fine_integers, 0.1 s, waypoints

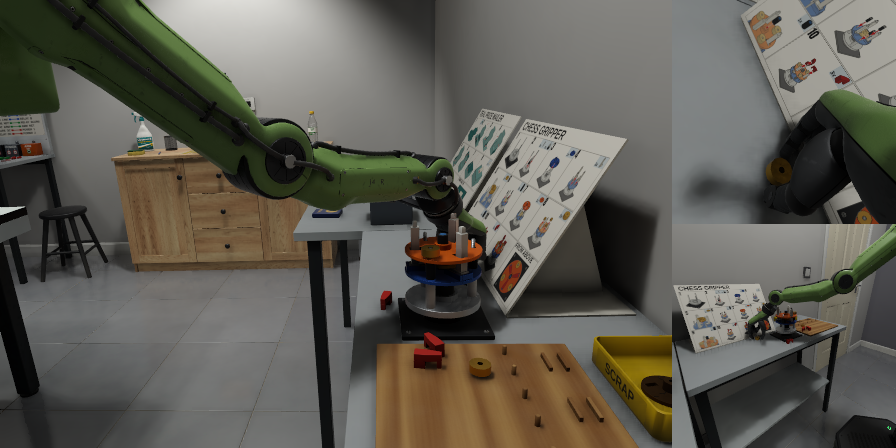R 701 -146 16, 0 -4 -100, 100 7 0, 20, tips 15 23 124, 15 71 125, 6 44 74, -10 40 66. Base. Camera 53 -676 352, 56 78 -27, 80 -59 -5
70117,-14623,1553,21189,22831,-430,1959,1546,2282,12418,1531,7094,12532,619,4387,7447,-982,4009,6573,0,0,0

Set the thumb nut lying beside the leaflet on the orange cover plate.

70125,-14650,1585,21186,22843,-417,1584,1546,2682,12418,1531,6594,12532,614,4400,7470,-986,4109,6461,2,0,1
